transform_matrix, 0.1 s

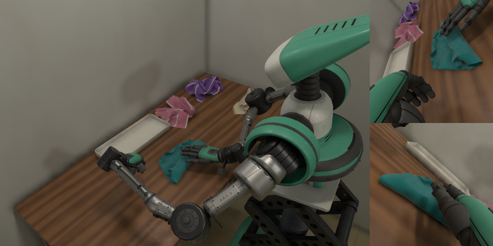R 380 95 787, 32 1 -95, 95 4 32, 30, tips 55 104 74, 27 143 97, 4 153 102, -18 145 97, -39 121 88. L 521 325 868, 2 0 -100, -24 97 -1, 51, tips 14 -14 124, 20 -79 126, 4 -80 125, -13 -80 122, -28 -82 109. Base. Camera -70 814 1708, 46 -63 -62, -83 -56 -4
right matrix: -0.044 0.947 0.318 0.380 0.999 0.043 0.010 0.095 -0.004 0.318 -0.948 0.787; gripper: 0.030; thumb: 0.055 0.104 0.074; index: 0.027 0.143 0.097; middle: 0.004 0.153 0.102; ring: -0.018 0.145 0.097; little: -0.039 0.121 0.088
left matrix: -0.970 -0.244 0.019 0.521 -0.244 0.970 -0.004 0.325 -0.018 -0.009 -1.000 0.868; gripper: 0.051; thumb: 0.014 -0.014 0.124; index: 0.020 -0.079 0.126; middle: 0.004 -0.080 0.125; ring: -0.013 -0.080 0.122; little: -0.028 -0.082 0.109
base: 0.000 0.000 0.000

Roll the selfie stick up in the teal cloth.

right matrix: -0.049 0.947 0.318 0.379 0.999 0.048 0.012 0.106 -0.004 0.319 -0.948 0.784; thumb: 0.055 0.104 0.075; index: 0.027 0.144 0.096; middle: 0.004 0.153 0.103; little: -0.040 0.123 0.085
left matrix: -0.967 -0.253 0.020 0.525 -0.253 0.968 -0.005 0.331 -0.018 -0.009 -1.000 0.869; thumb: 0.014 -0.013 0.124; index: 0.021 -0.080 0.125; middle: 0.004 -0.080 0.126; little: -0.027 -0.082 0.109
